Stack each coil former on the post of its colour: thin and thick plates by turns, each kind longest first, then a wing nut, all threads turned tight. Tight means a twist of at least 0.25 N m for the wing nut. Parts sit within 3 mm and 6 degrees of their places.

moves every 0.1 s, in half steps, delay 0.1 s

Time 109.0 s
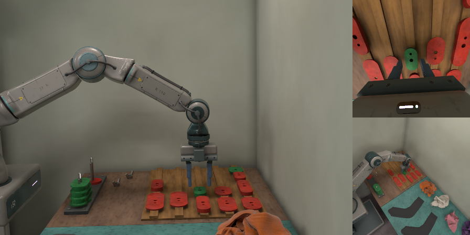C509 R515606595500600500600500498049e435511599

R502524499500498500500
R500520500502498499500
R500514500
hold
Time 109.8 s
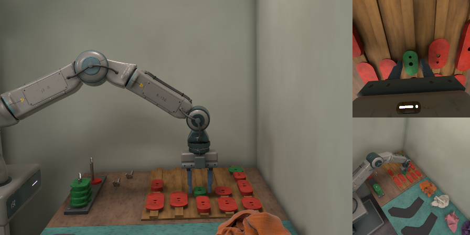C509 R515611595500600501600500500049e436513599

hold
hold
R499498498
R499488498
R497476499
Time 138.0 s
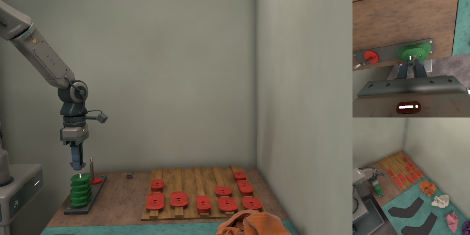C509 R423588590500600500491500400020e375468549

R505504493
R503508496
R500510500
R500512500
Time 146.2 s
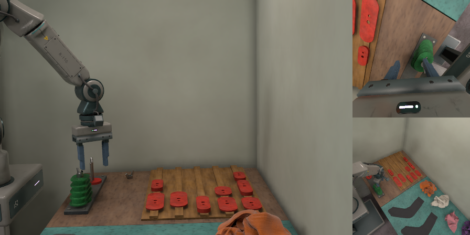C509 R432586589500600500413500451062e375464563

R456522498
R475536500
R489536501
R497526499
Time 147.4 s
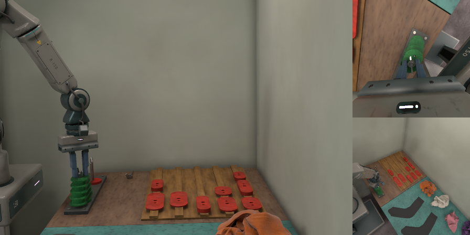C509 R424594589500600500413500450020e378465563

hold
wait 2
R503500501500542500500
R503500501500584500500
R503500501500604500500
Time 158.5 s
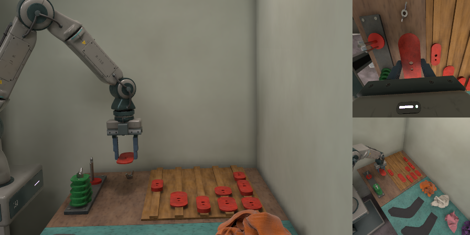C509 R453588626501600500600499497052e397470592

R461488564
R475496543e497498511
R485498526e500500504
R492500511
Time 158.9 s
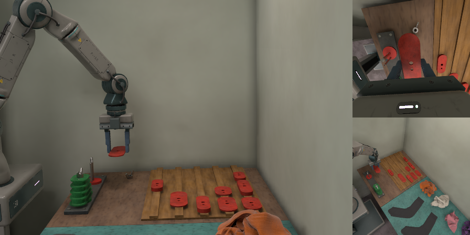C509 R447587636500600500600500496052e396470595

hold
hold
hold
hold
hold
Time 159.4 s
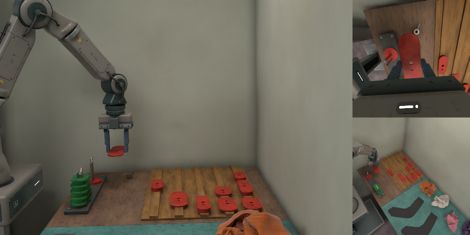C509 R447587637500600500600500497052e396470595

hold
R493500499
R484502500
R466504500
R452504499
R440506498
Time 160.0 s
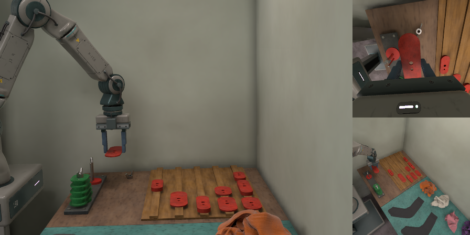C509 R442587637500600500600500496052e392468595

R436506498
R438508499
R444506498500498500500
R459504499
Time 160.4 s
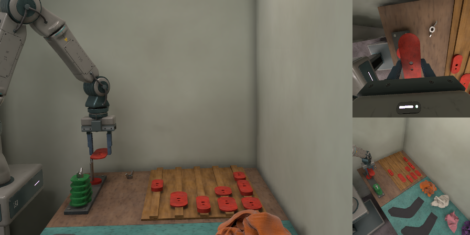C509 R429589636500600500600500497052e385465596

R473502501
R488506499
R496510497
R500512500
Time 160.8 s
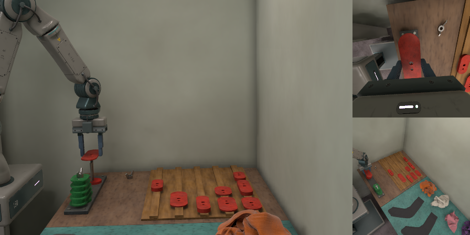C509 R424590636500600500600500497052e384465596

R500512500
R500508500
hold
hold
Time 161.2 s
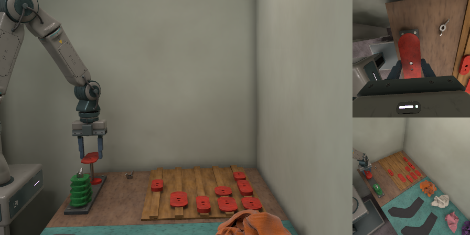C509 R424592636500600500600500497052e385466596

hold
hold
R500506500
R500516500
R500532500
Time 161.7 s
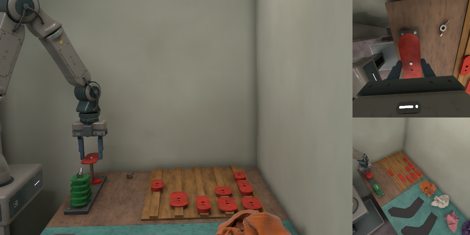C509 R424593636500600500600500497052e386466597

R500544500
R500552500
R502554499
R502552499e542524523
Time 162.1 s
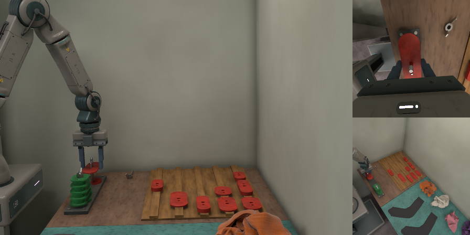C509 R424604636500600500600500497052e394470602

R500546500e536524521
R502532499e525518516
R500518500e513510511
R500508500e506504506
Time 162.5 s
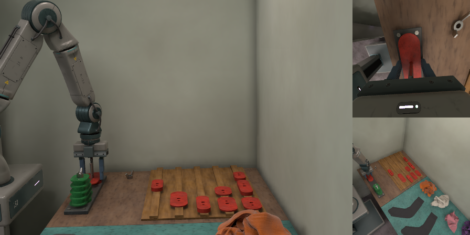C509 R424611637500600500600500497052e400474605

Re502502504
hold
hold
R500500500
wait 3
R500500500500500500510
hold
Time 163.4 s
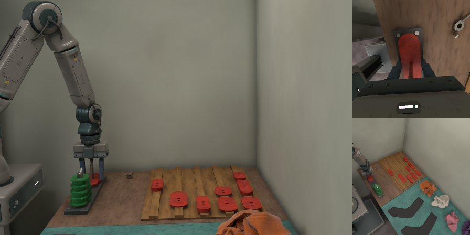C509 R424611637500600500600500497052e400474606

hold
hold
R500496500
R502486499
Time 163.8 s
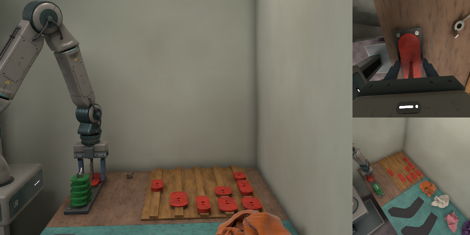C509 R424611637500600500600500497062e399474605

R502468499
R499444498
R498424501
R500412500
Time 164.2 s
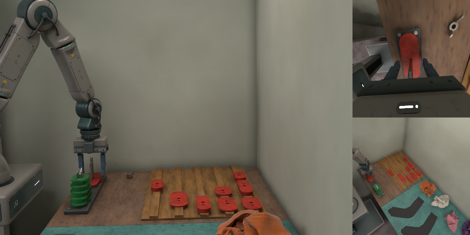C509 R425602636500600500600500497062e392469600

R513416495
R544432485
R579458478500500500489
R605486471502500499500
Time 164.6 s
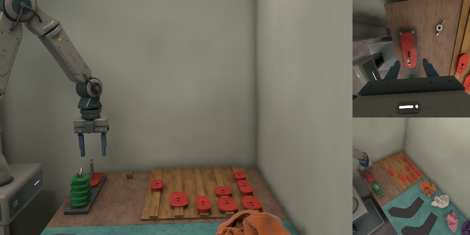C509 R430587635501600500600499497062e385465594

R615506466504500498500
R619514464505500497500
R617518465505500497500e576536477
R618518466507500496500
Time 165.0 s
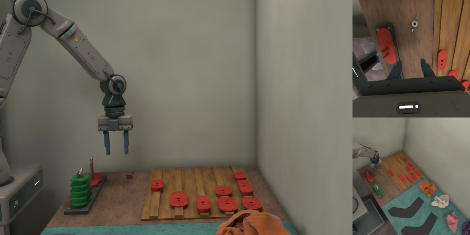C509 R454587627501600503600499497051e400471591

R620520465507500496500
R618520466506500494500
R616520467506500494500
R618520466506500494500
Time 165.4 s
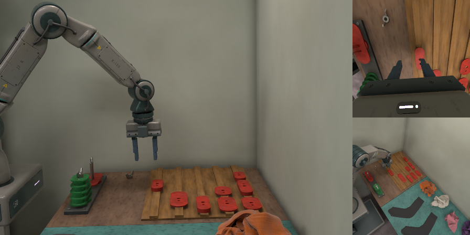C509 R478591620504600507600496497051e415481586

R618520466507500496500
R618520466507500496500e568570470
R618518466506500494500
R618520466506500494500
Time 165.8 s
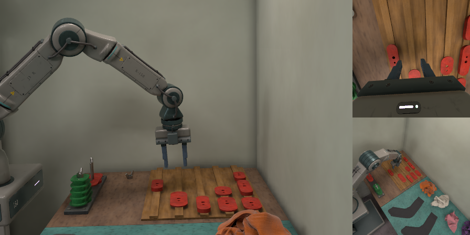C509 R503595612506599512600494497051e429496581

R616520470507498496500
R611522470505498497500
R602524470504500495500
R590528477
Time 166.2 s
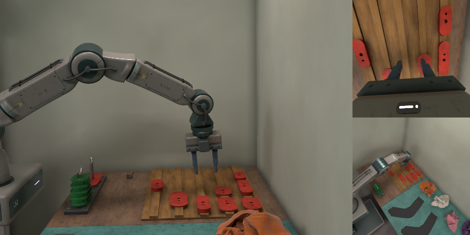C509 R526600605508598516600493498051e441517579

R572526482
R550520487
R529510491
R512504498
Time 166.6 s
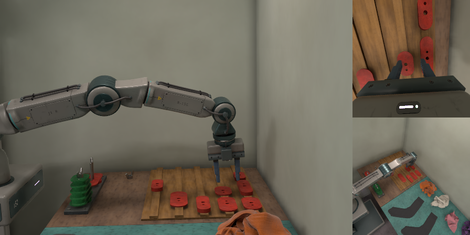C509 R539605601509598517600492497051e448537583

hold
hold
hold
B503500500
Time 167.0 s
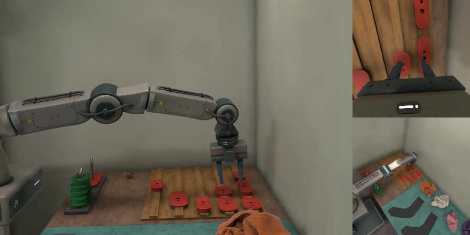C509 R540605601509598517600491497051e448538583

B512500500
B524500500
B530500500
B524500500
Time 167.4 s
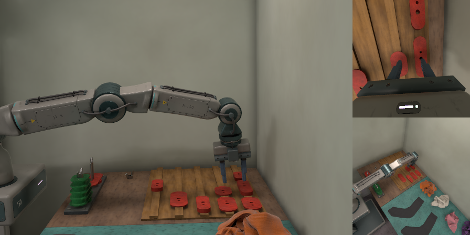C509 R546605601509598517600491497051e456538583

hold
hold
hold
hold
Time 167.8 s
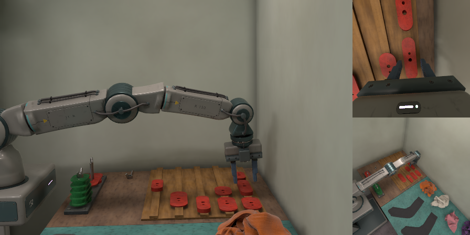C509 R551605601509598517600491497051e458538583

hold
hold
R501504502500498500500
R502510504500496500500
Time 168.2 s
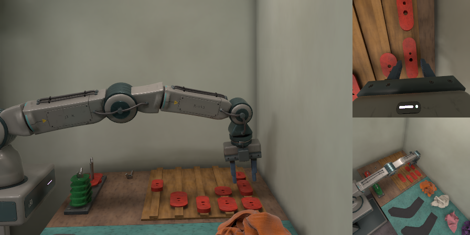C509 R551605601509598517600491497051e458538583

R500520504
R499524503
R501522502
R500516500
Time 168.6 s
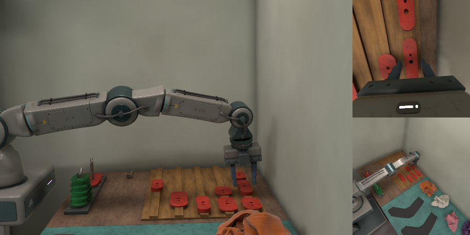C509 R551609602509598517600491499051e459541584

R500508500
R500502500502498499478
R500500500
R500500500500500500500
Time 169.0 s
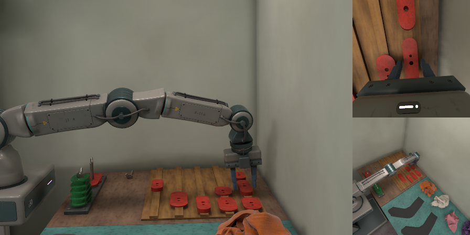C509 R551611602509598518600491500038e459542584

hold
R500498500
R500490500
R497478499
R490458503
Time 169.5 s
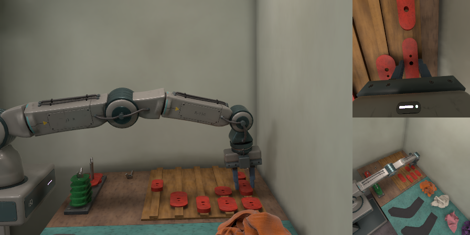C509 R551610602509598517600491500038e459540584

R476444506500498500500
R449442516500488500500
R422452524500472500500
R399466531500446500500
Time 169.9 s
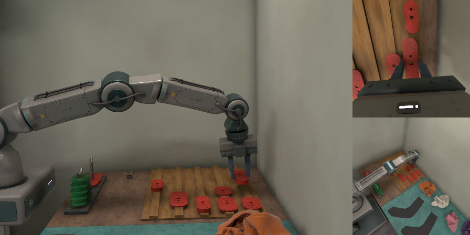C509 R544599604508598518599491505038e453519580

R388478533501422502500
R386486533501406502500e464438467
R392490531501400502500e471454470
R397490528500396500500e477464478
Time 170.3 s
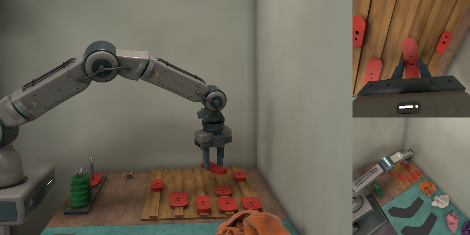C509 R521595611498598519581490558038e445504574

R403490527500396500500e479470486
R407490525499396503500e481476490
R410490523499396503500
R412490522500396500500
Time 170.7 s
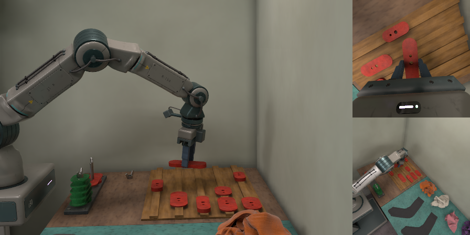C509 R502593617485598512521491597038e440497572

R412490522500396500500
R412490522500396500500
R413490524501398502500e481478499
R408490524501398502500e478476498
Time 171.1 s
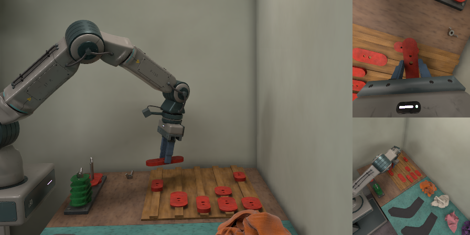C509 R483591622482598498448492585038e435492572

R406488523500398500500e474472502
R397488528500402500500e468466508
R392486531500408500500e467466511
R390486532500430500500
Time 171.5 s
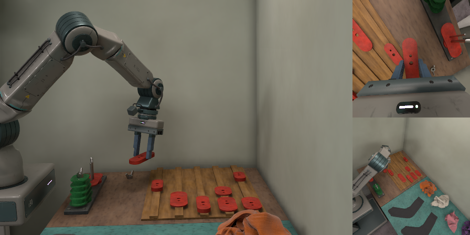C509 R463589628487598486405492530038e429485573

R394488531500454500500
R409492528501478502500
R425494524499492503500
R449496516
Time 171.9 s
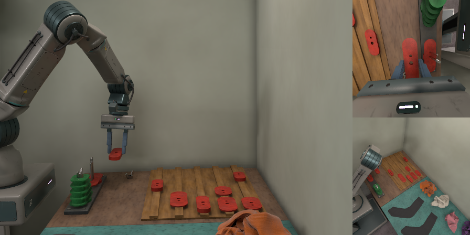C509 R443587634492598483400492500038e422478578

R467498511
hold
R496500500
hold
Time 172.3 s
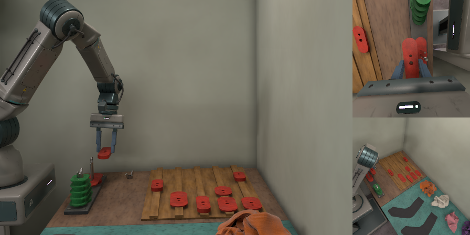C509 R437587636491598482400491501038e421477579

hold
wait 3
R494498501
R487500500
R473500501e493496499
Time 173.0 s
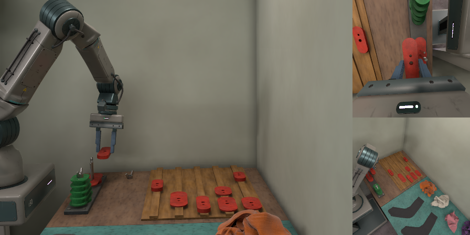C509 R436587636491598483400491501038e420477579

R462500502
R455500501
R455502501
R467502502
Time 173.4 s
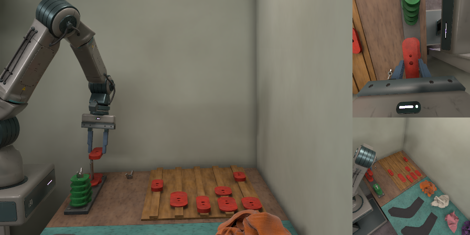C509 R427587637492598483400492501038e417475580

R479502500
R491504500
R497508499
R500512500
